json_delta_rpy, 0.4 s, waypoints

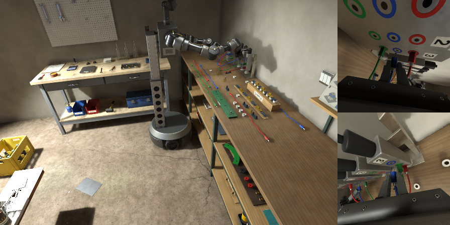R 781 -152 1063, 53 42 -74, -1 -87 -50, 16. L 760 191 1010, 66 -67 -33, 12 -34 93, 16. Base. Camera -59 -2064 1797, 2 83 -56, 99 -7 -7

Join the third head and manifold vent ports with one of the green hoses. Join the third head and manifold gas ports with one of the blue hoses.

{"right": {"position": {"x": 13.8, "y": 0.1, "z": -4.1}, "rotation": {"roll": 0.2, "pitch": -5.5, "yaw": 0.0}, "grip": 0.00}, "left": {"position": {"x": 16.0, "y": 0.3, "z": -3.1}, "rotation": {"roll": 0.4, "pitch": -5.3, "yaw": 0.0}, "grip": 0.00}}
